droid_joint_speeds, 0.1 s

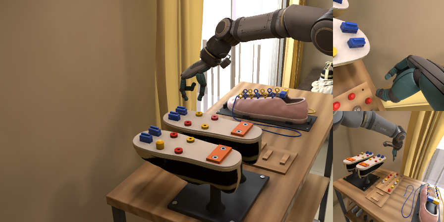R joints 1 48 -23 60 50 52 -60, 657 -67 167, 0 0 -100, 92 39 0, 15, tips 13 20 105, 13 59 106, 5 36 62. Torso joints 583. Base. Camera 142 851 612, 50 -76 -42, -85 -53 -6

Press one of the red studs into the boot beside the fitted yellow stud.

[0.20, 0.57, 0.12, -0.37, 0.12, -0.25, -0.10, 0.81, 0.000, 0.000, 0.000, 0.000, 0.000, 0.000, 0.000, 0.000, 0.000, -0.001, 0.000, 0.000, 0.00]
